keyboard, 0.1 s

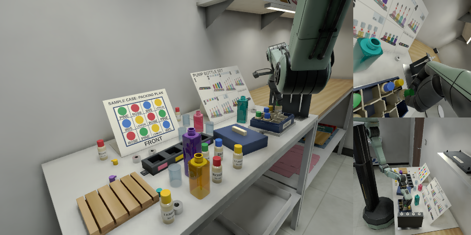R 481 260 888, 28 96 -9, 27 1 96, 8, tips 19 37 149, 21 74 150, 9 54 76, -13 51 68. Base. Camera 378, -2 33 94, 100 7 0

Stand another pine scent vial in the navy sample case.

> f9 x8
